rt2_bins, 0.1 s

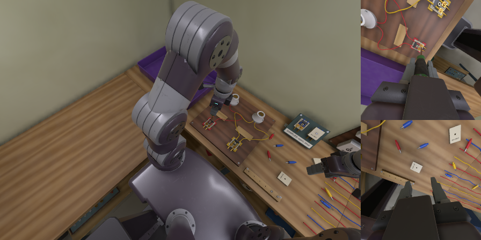R 422 -249 172, 1 -1 -100, 59 -81 1, 52. L 359 198 176, -1 0 -100, -95 -30 1, 31. Base. Camera -12 46 749, 34 34 -88, 71 -70 0

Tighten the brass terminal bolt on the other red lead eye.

0 128 128 128 128 128 128 115 128 128 130 128 128 151 199 128 128 128
